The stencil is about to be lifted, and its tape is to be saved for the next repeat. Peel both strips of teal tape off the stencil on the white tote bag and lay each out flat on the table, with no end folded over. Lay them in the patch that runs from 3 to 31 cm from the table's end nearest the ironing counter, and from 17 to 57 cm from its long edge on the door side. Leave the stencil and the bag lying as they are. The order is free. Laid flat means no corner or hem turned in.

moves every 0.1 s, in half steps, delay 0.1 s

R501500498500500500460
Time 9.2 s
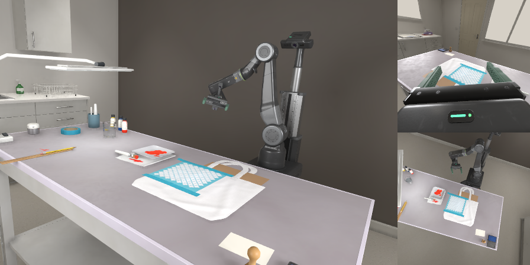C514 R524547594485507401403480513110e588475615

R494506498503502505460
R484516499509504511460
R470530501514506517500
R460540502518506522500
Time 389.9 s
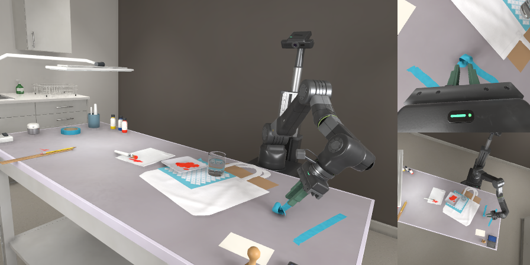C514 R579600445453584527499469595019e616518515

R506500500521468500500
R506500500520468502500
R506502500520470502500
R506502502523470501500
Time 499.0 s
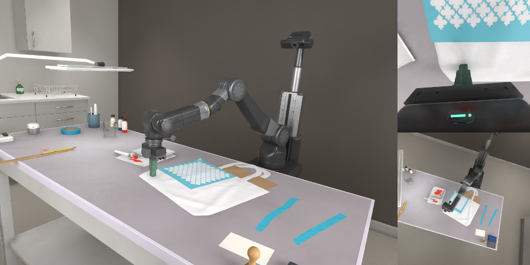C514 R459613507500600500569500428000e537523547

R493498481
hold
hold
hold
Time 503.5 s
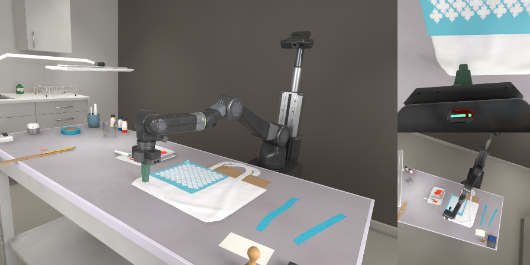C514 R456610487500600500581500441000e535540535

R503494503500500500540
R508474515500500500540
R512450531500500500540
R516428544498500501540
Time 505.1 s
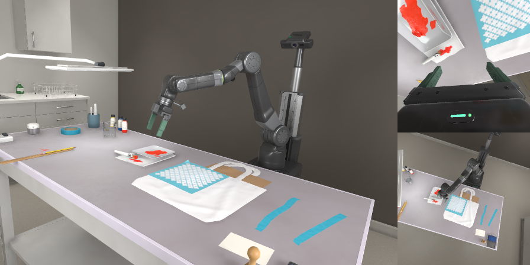C514 R453572544465592484546503411109e559488577

R488464586488524517500
R491470572490520514500
R494476553493514510500
R496486526
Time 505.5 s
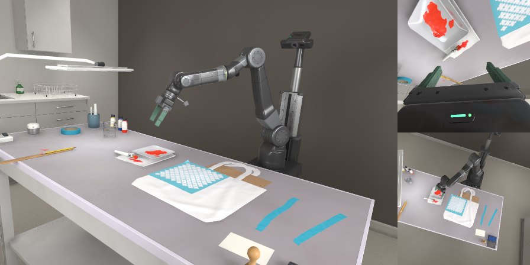C514 R451566558454587484534500406109e563484584

R502496509499502502500
hold
hold
hold
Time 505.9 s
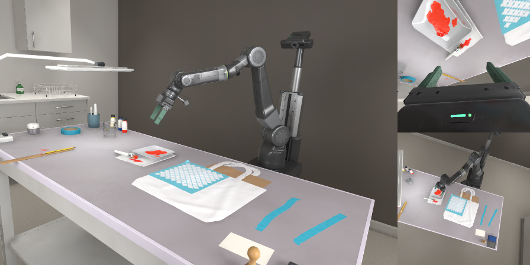C514 R451566560453587484532500405109e565483585

hold
hold
hold
hold
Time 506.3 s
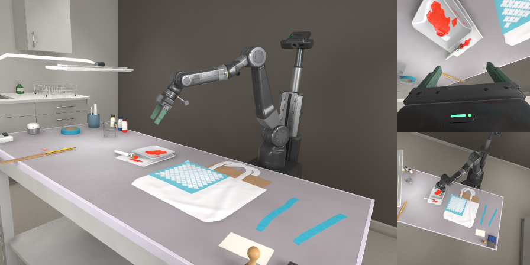C514 R451566560453587484532500405109e565483585

hold
hold
hold
hold
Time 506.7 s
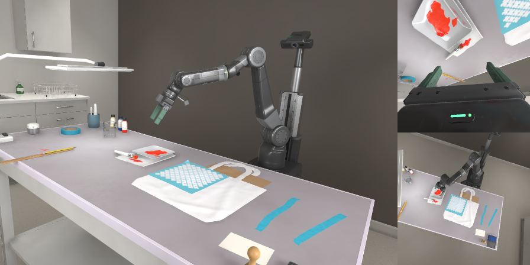C514 R451566560453587484532500405109e565484585

done
